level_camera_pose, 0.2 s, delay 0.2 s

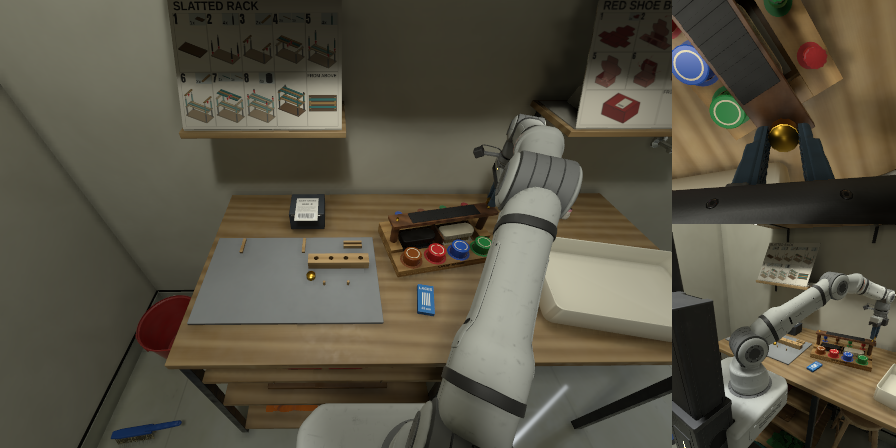R 478 566 695, -1 100 0, 29 0 96, 25. Base. Head 0 44. Camera 733, 0 69 72, 100 0 0
R619642424499600500529500596025 B500500500 E500500

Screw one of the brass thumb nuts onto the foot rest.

R620644424500600500530500595015
